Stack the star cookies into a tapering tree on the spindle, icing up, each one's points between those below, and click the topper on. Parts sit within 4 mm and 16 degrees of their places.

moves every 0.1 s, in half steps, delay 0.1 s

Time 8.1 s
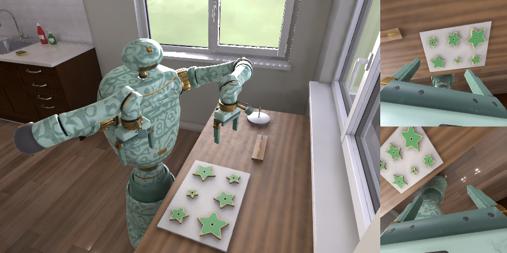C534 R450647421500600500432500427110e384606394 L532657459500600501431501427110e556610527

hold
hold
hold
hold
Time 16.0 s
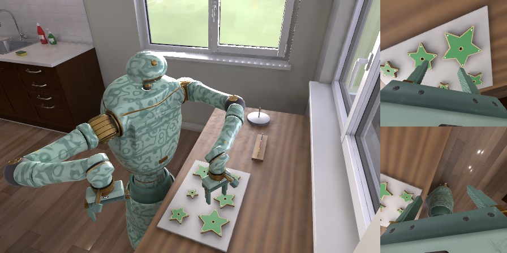C534 R428683387499600500404500471110e358642398 L522712430500600499419500442072e545640494

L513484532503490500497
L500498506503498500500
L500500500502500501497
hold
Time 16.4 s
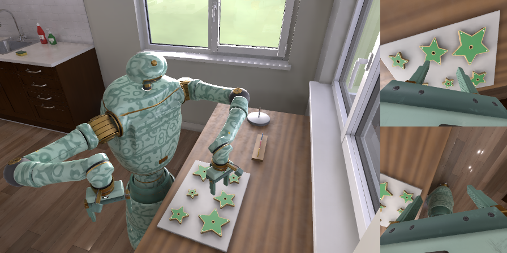C534 R428683387499600500404500471110e358642398 L524709436500600500423500436063e550635501

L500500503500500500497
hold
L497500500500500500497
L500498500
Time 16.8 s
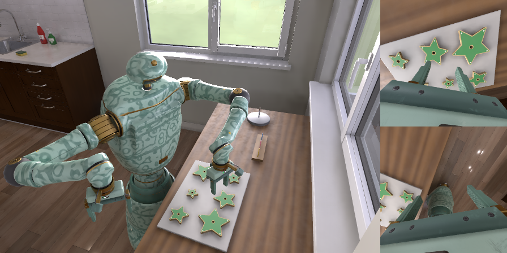C534 R428683387499600500404499471110e358642398 L525709436500600500423500436057e550635501

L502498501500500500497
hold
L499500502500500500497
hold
